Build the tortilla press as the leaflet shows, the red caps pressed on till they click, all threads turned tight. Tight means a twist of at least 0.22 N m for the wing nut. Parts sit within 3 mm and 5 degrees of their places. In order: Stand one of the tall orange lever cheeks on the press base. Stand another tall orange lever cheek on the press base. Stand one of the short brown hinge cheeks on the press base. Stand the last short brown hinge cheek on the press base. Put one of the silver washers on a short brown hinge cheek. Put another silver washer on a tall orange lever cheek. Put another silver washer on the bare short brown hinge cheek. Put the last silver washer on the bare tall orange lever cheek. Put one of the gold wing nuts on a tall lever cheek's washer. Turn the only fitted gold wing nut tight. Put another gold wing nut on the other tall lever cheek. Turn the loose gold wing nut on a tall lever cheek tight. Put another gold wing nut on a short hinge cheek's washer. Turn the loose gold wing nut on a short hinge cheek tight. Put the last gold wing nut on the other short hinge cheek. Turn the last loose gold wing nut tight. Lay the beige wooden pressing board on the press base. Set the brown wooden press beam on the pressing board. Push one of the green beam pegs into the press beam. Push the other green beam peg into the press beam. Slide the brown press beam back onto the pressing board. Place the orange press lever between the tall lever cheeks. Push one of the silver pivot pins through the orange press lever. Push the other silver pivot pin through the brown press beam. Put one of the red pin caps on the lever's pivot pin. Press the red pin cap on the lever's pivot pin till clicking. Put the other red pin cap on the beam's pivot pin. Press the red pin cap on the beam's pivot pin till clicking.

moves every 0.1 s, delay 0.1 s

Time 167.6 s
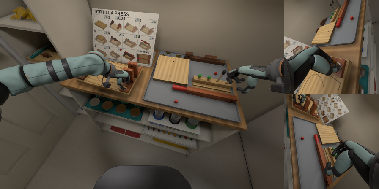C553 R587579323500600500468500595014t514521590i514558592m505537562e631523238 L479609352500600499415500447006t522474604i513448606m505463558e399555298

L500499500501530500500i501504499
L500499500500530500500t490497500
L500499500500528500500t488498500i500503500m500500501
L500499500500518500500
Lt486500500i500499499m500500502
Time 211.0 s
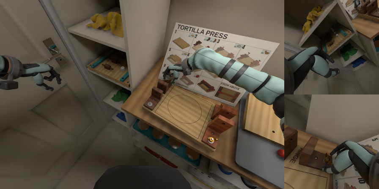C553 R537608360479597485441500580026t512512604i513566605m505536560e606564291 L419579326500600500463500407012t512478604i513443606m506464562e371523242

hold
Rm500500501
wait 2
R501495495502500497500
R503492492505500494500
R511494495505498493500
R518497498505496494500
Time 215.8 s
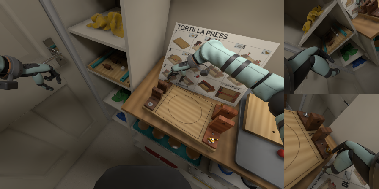C553 R546607360500600500404500529030t513512604i512573605m505537563e606565292 L419579326500600500463500407012t512478604i513443606m506464562e371523242

R490499482499495500500i501492500
R482499488499495500500i502492500
R479499499500496500500i502495500
R481499509500496500500i502500500
R489499517500495500500i501503501
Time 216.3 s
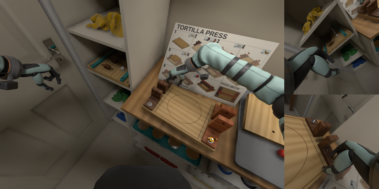C553 R541607354500600500402500522025t513512604i512561605m505537563e605565292 L419579326500600500463500407012t512478604i513443606m506464562e371523242

R499499521500495500500i500506501
R510499518500496500500i499507501
R518499511501497500500i499506500
R521499500501497500500i499502500
R520499490500496500500i499499500
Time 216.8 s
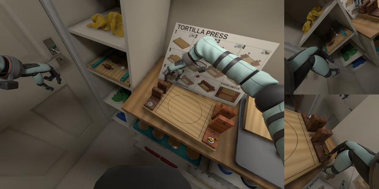C553 R543608363500600500401500513028t513512604i514570606m505537563e598565297 L419579326500600500463500407012t512478604i513443606m506464562e371523242

R511499483500496500500i499496500e513497492
R504499479500496500500i500493500e513498492
R505499485i501493500
R506499491i503492500
R496498488i502495500
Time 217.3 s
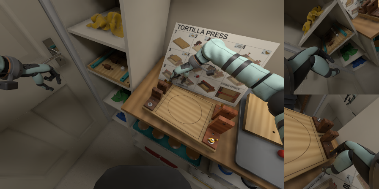C553 R548608356500600500400500507028t513512604i511569605m505537563e605565292 L419579325500600500463500407012t512478604i513443606m506464562e371523242

R484498485i501500500
R476499492
R474499503i500502500
R480499514
R488498520500498500500
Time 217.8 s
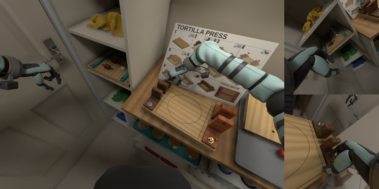C553 R539608353500600500400500507027t513512604i513566605m505537563e602566294 L419579326500600500463500407012t512478604i513443606m506464562e371523243

R494498513501490500500
R499498503501483500500t500503500i500497500
R501501499501488500500t500504500m500500499
R501503499t500508499i500493499m500500497
R502502499t500504500i500496500m499500500
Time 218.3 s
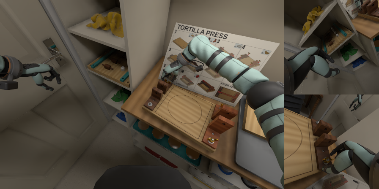C553 R536608359500600500401500489024t513514605i513564605m505537562e592565300 L419579326500600500463500407012t512478604i513443606m506464562e371523242

Rt500507500i500492500m500500501
Rt500500501i500500501
Rt500505499i500495499m500500499
Rt500503500i500497500m500500501
Rt500505500i500495500
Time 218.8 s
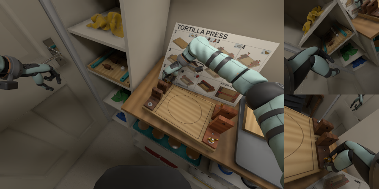C553 R536609359500600500401500489013t513521604i513557605m505537562e592566300 L419579326500600500463500407012t512478604i513443606m506464562e371523242

Rm500500501
Rt500502500
Rt500506498i500494498m500500498
Rt501510497i501490497m500500497
hold
Ri502490497m500500497
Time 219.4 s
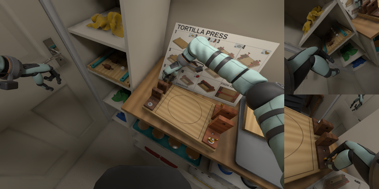C553 R536609359500600500401500489004t513528603i513553605m505537561e592566300 L419579326500600500463500407012t512478604i513443606m506464562e371523242

hold
R501498498t501507498m500500497
hold
R501498499500502500500m500500497
R501498499500513500500
R501499498500525500500
R501499498500529500500m500500498
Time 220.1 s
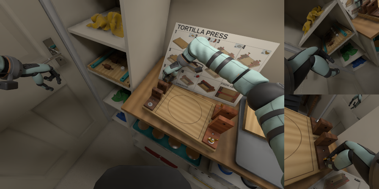C553 R536609359500600500400500498003t513528603i514552605m505537556e594566299 L419579326500600500463500407012t512478604i513443606m506464562e371523242

R501498498500530500500
R501498499500531501500
R501499499500531501500t504506499i500493498m500501499
R501499500500531500500t505507498i500492497m500501499
R501499500501531500500i500492498
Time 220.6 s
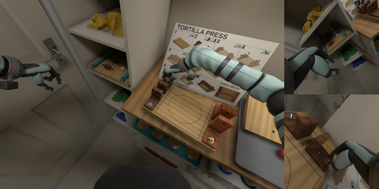C553 R536609359500600500415500553003t510528603i514551605m505537554e604564293 L419579326500600500463500407012t512478604i513443606m506464562e371523243

R502499499501530500500t506506499i499495499
R501498499500531500500t507507499
R501499499500531500500t508506499
R501499499500531500500t507505499i499496499m500500501
R501499500500531500500t507504499i499497499m500500502
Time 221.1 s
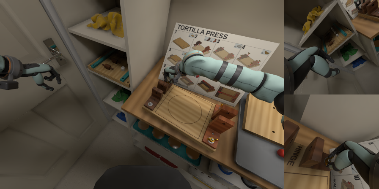C553 R536609359500600500458500591004t508528604i514551605m505538553e605561293 L419579326500600500463500407012t512478604i513443606m506464562e371523243

R501499500500531500500t507502500i499498499m500499503
R501499500501532500500t507502501m500499503
R500498500501532500500i499499500m500499503
R500498500500532500500t509502501m500500503
R499498500500529500500t511501501i499500500m500500503
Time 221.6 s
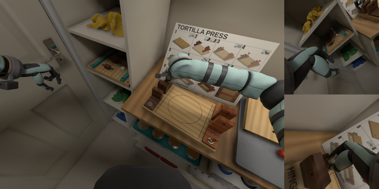C553 R536609360500600500516500599004t502527603i514550605m506536556e597561298 L419579326500600500463500407012t512478604i513443606m506464562e371523242

R499498499500518500500
R499498498500507500500m500500502
hold
R500498498500502500500
hold
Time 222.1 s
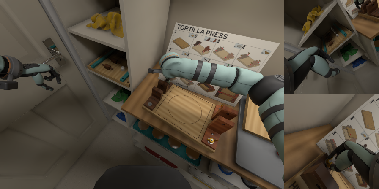C553 R535609360500600500541500591003t498527602i515550605m506536560e591561301 L419579326500600500463500407012t512478604i513443606m506464562e371523242

R500498499500498500500t513500502i499501500m500500501
R501499498500482500500t513499502i499502500e513500494
R502499497500464500500t513497502i499505500m500500502
R503499497499455500500t511495502i498506501
R504497498500457501500t509495501i498506500
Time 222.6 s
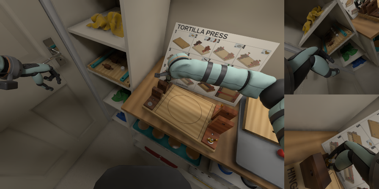C553 R536609359500600500504500600006t506526604i514552605m506536562e598561298 L419579326500600500463500407012t512478604i513443606m506464562e371523242

R503486499501474501500t507495500i498505500
R505476497500491500500t503498500
R517474487i500501500
R532475477t499500500i500499500
R541477471500499501500
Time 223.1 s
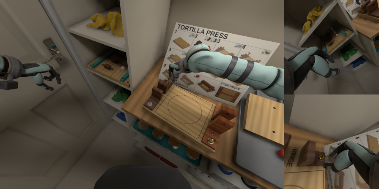C553 R542600355501600500471500596014t514521604i512558605m506537562e608556291 L419579326500600500463500407012t512478604i513443606m506464562e371523242

R544479469
R544480469
R543480469499500500500
R543480469499499500500
R543480469
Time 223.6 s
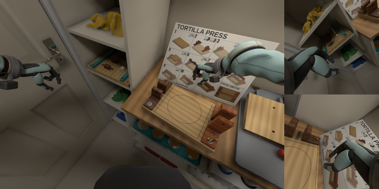C553 R565589339500600501469499595013t513521604i512557605m506536562e627544270 L419579326500600500463500407012t512478604i513443606m506464562e371523243

R543480470499499500500
R540481471
R532485477
R523489484
R513494491
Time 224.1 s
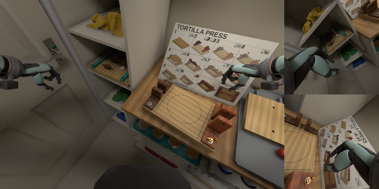C553 R585580325500600501467499595013t513521604i512557605m506536562e632526243 L419579326500600500463500407012t512478604i513443606m506464562e371523243

hold
hold
hold
hold
hold
hold
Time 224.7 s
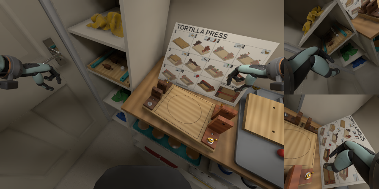C553 R587579323500600500468500595013t513521604i512557605m506536562e632523239 L419579326500600500463500407012t512478604i513443606m506464562e371523243

R500499498
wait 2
R512493497500501500500i500501500
R526486496500502500500
R538484499500504500500
R548485503500506500500
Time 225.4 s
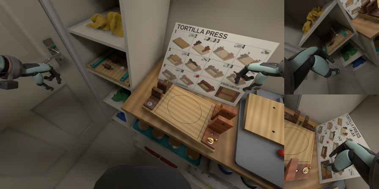C553 R595575323500600500470500595013t513521604i512558605m506536562e631520235 L419579326500600500463500407012t512478604i513443606m506464562e371523243

R553488509500506500500
R554493514500506499500
R553499517500506499500
R552504519500507499500
R550511520500507499500
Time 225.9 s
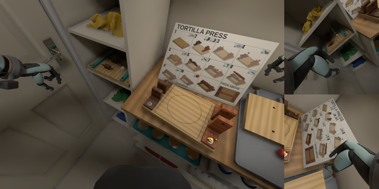C553 R624572330499600500481500598013t513521604i512558605m506536562e631520234 L419579326500600500463500407012t512478604i513443606m506464562e371523243

R547519521500506499500
R542527521501506499500
R538534521501506499500e502525529
R533539521500506499500e500528532
R530541521500505499500e497531533
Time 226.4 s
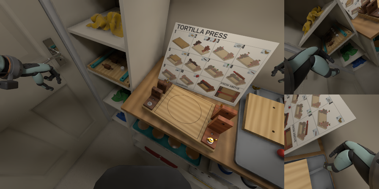C553 R648586342499600500492500600013t513521604i512558605m506536562e633532247 L419579326500600500463500407012t512478604i513443606m506464562e371523243

R528542520501505499500
R525541519501505498500
R515535511500503498500
R506527504
R501514501500501499500
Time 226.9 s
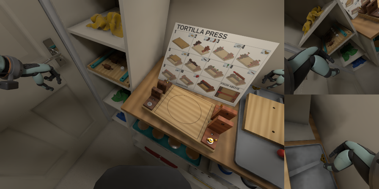C553 R661608350499600500500500600013t513521604i512558605m506537562e629549263 L419579326500600500463500407012t512478604i513443606m506464562e370523242

hold
hold
hold
hold
hold
R499498500
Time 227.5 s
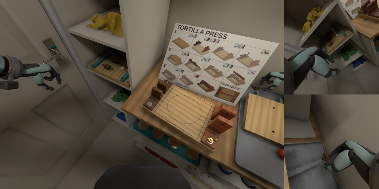C553 R661611351500600500500500600013t513521604i512558605m506536562e629552265 L419579326500600500463500407012t512478604i513443606m506464562e371523243

R498498500
hold
hold
hold
R500505499
R500512499
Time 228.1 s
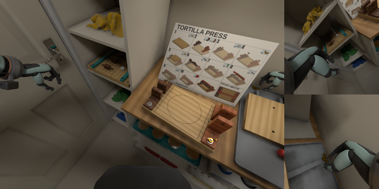C553 R661611351500600500500500600013t513521604i512558605m506536562e629552265 L419579326500600500463500407012t512478604i513443606m506464562e371523243

R499511499
R499507499
R499505499
R499504499
hold
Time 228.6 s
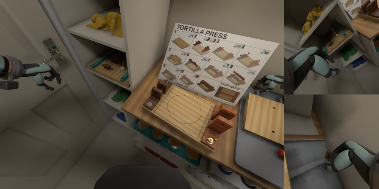C553 R661617351500600500500500600013t513521604i512558605m506536562e628555267 L419579326500600500463500407012t512478604i513443606m506464562e371523243

hold
R500500499
hold
hold
R500500496
R501500493
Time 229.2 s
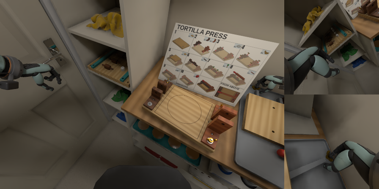C553 R661617351500600500500500600013t513521604i512557605m506536562e628556267 L419579326500600500463500407012t512478604i513443606m506464562e371523243

R502500492i501499500
R502499492
R502499491i501497500
R501499492
R501499492
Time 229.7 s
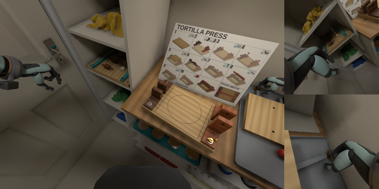C553 R662617348500600500500500600014t513521604i513559605m506536562e630555263 L419579326500600500463500407012t512478604i513443606m506464562e371523243

R502499492
R502499492i500498500
R501499492
R501499492i499498500
R502498493
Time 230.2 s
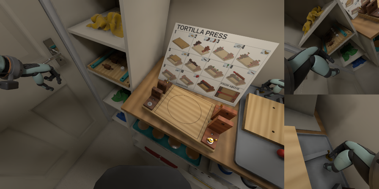C553 R663617344500600500500500600013t513521604i513558606m506536562e631553260 L419579326500600500463500407012t512478604i513443606m506464562e371523243

R501494495
R500489496
R500484498i500501500
R499482499
R499487499
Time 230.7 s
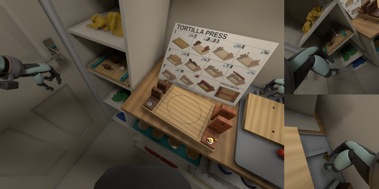C553 R663613342500600500500500600012t513521604i512556606m506536562e632550257 L419579326500600500463500407012t512478604i513443606m506464562e370523243

Ri500501500
hold
hold
R499494506500498500500
R499491513500497500500
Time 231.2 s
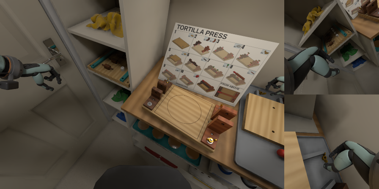C553 R663610343500600500500500600013t513521604i513557606m506536562e632549257 L419579326500600500463500407012t512478604i513443606m506464562e371523243

R499499511
R500508506
R500506502
hold
hold
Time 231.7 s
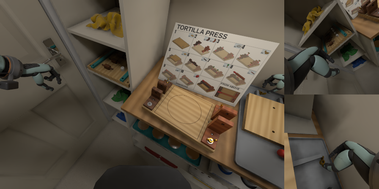C553 R663612347500600500498500600013t513521604i513557606m506537562e630553263 L419579326500600500463500407012t512478604i513443606m506464562e371523243

hold
R499507499
R499515499
R500516499
R499512499
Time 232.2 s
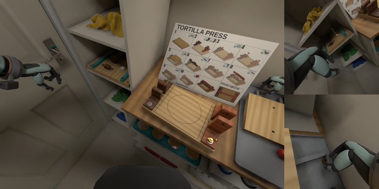C553 R664616347500600500498500600013t513521604i513557606m506537562e629555264 L419579326500600500463500407012t512478604i513443606m506464562e371523243

R499505499e498502503
Re499499503
hold
Rt500502500i500496500
Rt500508500i500494500
Rt500509500
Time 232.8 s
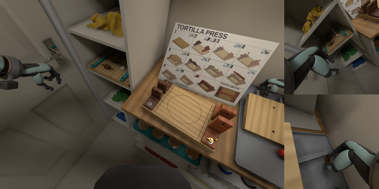C553 R663619347500600500498500600012t513521604i513557606m506536562e629556264 L419579326500600500463500407012t512478604i513443606m506464562e371523243

Rt500504500i501494500
Rt500499500i500497500
Rt500503499i501493498m500500499
Rt501509497i502490496m500500497
Rt501513496i502489496
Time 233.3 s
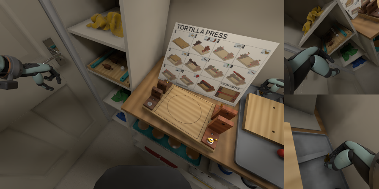C553 R663619347500600500498500600005t513526605i513551606m506537562e629556264 L419579326500600500463500407012t512478604i513443606m506464562e371523243

Rm500500497
Rt501513496i502489496m500500497
R499498498i502488496
Rm500500497
Ri502487495
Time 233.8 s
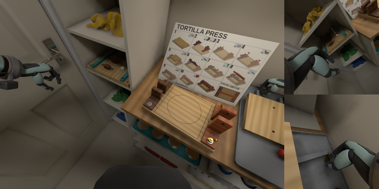C553 R663619347500600500498500600003t513528604i514550605m506537558e629556264 L419579326500600500463500407012t512478604i513443606m506464562e371523243

R499496499m500500497
R498484499
R495471497501498500500
R483462490501495500500m500501498
R470457483500492500500
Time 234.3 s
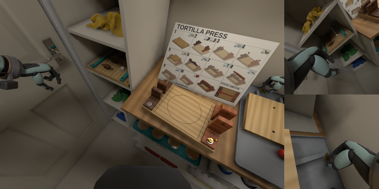C553 R663613347500600500497500600003t513528604i514550605m506537554e630552262 L419579326500600500463500407012t512478604i513443606m506464562e370523242

R464455479500490501500
R462455478500489501500
R460456479499489501500
R459459480499489501500
R456463481500489501500
